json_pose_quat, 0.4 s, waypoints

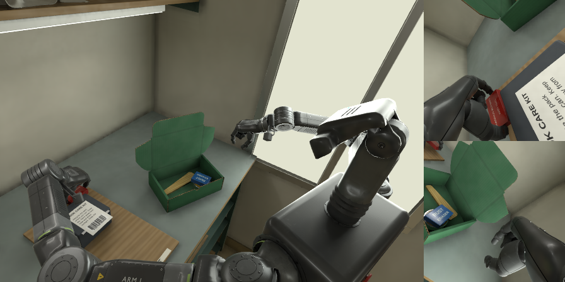R 490 -221 1017, 20 -1 -98, 87 46 17, 14, tips 15 26 124, 15 67 126, 6 44 74, -10 40 66, -22 39 60. L 637 376 908, 25 14 -96, -48 88 0, 43, tips 15 -6 124, 15 -86 125, 7 -43 68, -10 -40 60, -21 -39 55. Base. Camera -60 447 1621, 59 -56 -58, -60 -79 14
{"right": {"position": [0.490, -0.221, 1.017], "rotation": [0.090, 0.516, 0.851, 0.048], "gripper": 0.014, "thumb": [0.015, 0.026, 0.124], "index": [0.015, 0.067, 0.126], "middle": [0.006, 0.044, 0.074], "ring": [-0.010, 0.040, 0.066], "little": [-0.022, 0.039, 0.060]}, "left": {"position": [0.637, 0.376, 0.908], "rotation": [0.141, -0.245, 0.958, 0.036], "gripper": 0.043, "thumb": [0.015, -0.006, 0.124], "index": [0.015, -0.086, 0.125], "middle": [0.007, -0.043, 0.068], "ring": [-0.010, -0.040, 0.060], "little": [-0.021, -0.039, 0.055]}, "base": [0.000, 0.000, 0.000]}

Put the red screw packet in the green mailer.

{"right": {"position": [0.489, -0.221, 1.017], "middle": [0.006, 0.044, 0.075], "ring": [-0.010, 0.040, 0.065], "little": [-0.021, 0.039, 0.060]}, "left": {"position": [0.637, 0.376, 0.929], "gripper": 0.028, "thumb": [0.016, -0.026, 0.122], "index": [0.016, -0.067, 0.123], "middle": [0.007, -0.043, 0.064], "ring": [-0.009, -0.041, 0.058], "little": [-0.021, -0.041, 0.052]}}
